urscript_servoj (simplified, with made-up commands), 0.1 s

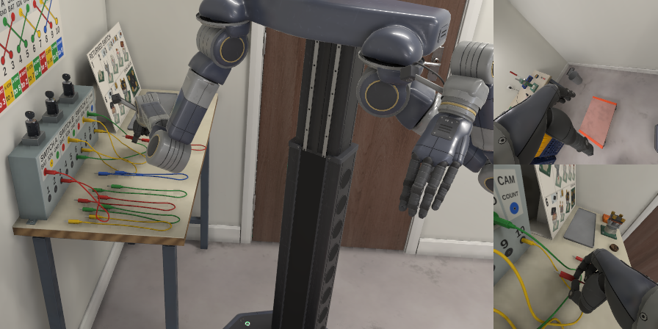R joints 26 30 99 91 -34 -44 37, -9 -631 55, 15 -31 -94, -89 -46 1, 0, tips 17 37 106, 19 53 108, 6 45 63, -10 43 56, -22 42 51. L joints -75 -67 145 130 94 -111 14, 266 369 405, 0 0 -100, -100 0 0, 96, tips 15 12 123, 21 -106 124, 4 -106 125, -13 -107 122, -28 -104 102. Torso joints 701. Base. Camera 1074 550 885, -72 -48 -50, -58 81 5
right: servoj([0.4465, 0.5296, 1.7255, 1.5834, -0.6017, -0.7732, 0.6527])
right: rq_move(255)
right: set_thumb([0.017, 0.037, 0.106])
right: set_index([0.019, 0.053, 0.108])
right: set_middle([0.006, 0.045, 0.063])
right: set_ring([-0.010, 0.043, 0.056])
right: set_little([-0.022, 0.042, 0.051])
left: servoj([-1.3165, -1.1616, 2.5355, 2.2703, 1.6453, -1.9400, 0.2380])
left: rq_move(0)
left: set_thumb([0.015, 0.012, 0.123])
left: set_index([0.021, -0.106, 0.124])
left: set_middle([0.004, -0.106, 0.125])
left: set_ring([-0.013, -0.107, 0.122])
left: set_little([-0.028, -0.104, 0.102])
set_torso([0.701])
set_base([0.000, 0.000, 0.0000])

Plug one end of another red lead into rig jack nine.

right: servoj([0.6018, 0.6486, 1.6546, 1.3843, -0.8421, -0.6462, 0.8422])
right: rq_move(254)
right: set_thumb([0.019, 0.042, 0.104])
right: set_index([0.020, 0.047, 0.105])
right: set_ring([-0.010, 0.043, 0.055])
right: set_little([-0.021, 0.042, 0.050])
left: servoj([-1.3163, -1.1603, 2.5342, 2.2710, 1.6446, -1.9395, 0.2382])
set_base([0.000, 0.000, 0.0003])
